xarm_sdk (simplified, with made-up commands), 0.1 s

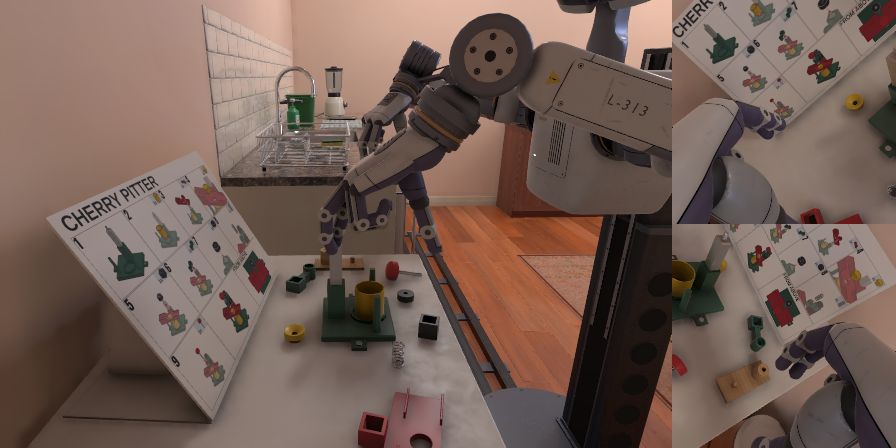R 478 -1 233, 0 0 -100, 82 58 0, 62, tips 15 8 125, 24 85 126, 6 86 125, -10 40 66, -21 39 59. L 525 446 217, -5 -3 -100, -98 20 4, 96, tips 15 12 123, 24 -105 124, 6 -106 125, -10 -40 66, -21 -39 59. Camera 571 909 402, 2 -94 -33, -100 -1 -1
right.set_servo_cartesian([477.7, -1.5, 232.7, -180.0, -0.2, 125.3])
right.set_gripper_position(551)
right.move_thumb(15.2, 8.2, 124.7)
right.move_index(23.8, 85.2, 125.6)
right.move_middle(5.9, 85.7, 125.2)
right.move_ring(-9.8, 39.7, 65.8)
right.move_little(-21.1, 39.0, 59.3)
left.set_servo_cartesian([524.7, 446.0, 216.7, 177.6, -2.1, -101.4])
left.set_gripper_position(850)
left.move_thumb(15.1, 12.3, 123.0)
left.move_index(23.9, -105.4, 124.3)
left.move_middle(6.1, -106.2, 125.3)
left.move_ring(-9.7, -40.3, 66.1)
left.move_little(-21.3, -39.2, 59.4)

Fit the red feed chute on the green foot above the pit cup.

right.set_servo_cartesian([477.7, -1.3, 233.0, -179.9, -0.2, 125.3])
right.set_gripper_position(550)
right.move_thumb(15.3, 7.7, 124.7)
right.move_index(23.8, 85.1, 125.6)
right.move_middle(5.9, 85.5, 125.3)
right.move_ring(-9.9, 39.7, 65.2)
right.move_little(-21.6, 39.0, 59.5)
left.set_servo_cartesian([536.8, 473.7, 162.4, 178.8, -2.0, -104.2])
left.move_thumb(15.1, 12.0, 123.1)
left.move_index(23.5, -105.6, 124.3)
left.move_ring(-9.8, -40.0, 66.4)
left.move_little(-21.1, -39.1, 59.3)
